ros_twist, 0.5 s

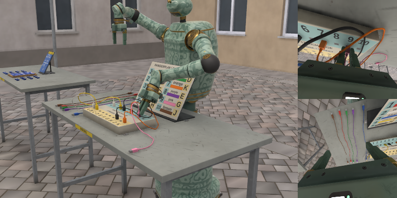R 415 -188 1234, 1 0 -100, -35 94 0, 110. L 430 376 916, 53 18 -83, -33 94 0, 14. Base. Camera 851 1950 1395, -28 -93 -24, -96 29 -1

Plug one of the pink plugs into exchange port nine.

right_twist: {linear: {x: 0.000, y: 0.000, z: 0.000}, angular: {x: 0.00, y: 0.00, z: 0.00}}
right_gripper: {position: 0.110}
left_twist: {linear: {x: -0.008, y: -0.002, z: 0.025}, angular: {x: -0.01, y: 0.01, z: 0.00}}
left_gripper: {position: 0.027}
cmd_vel: {linear: {x: 0.000, y: 0.000}, angular: {z: -0.002}}
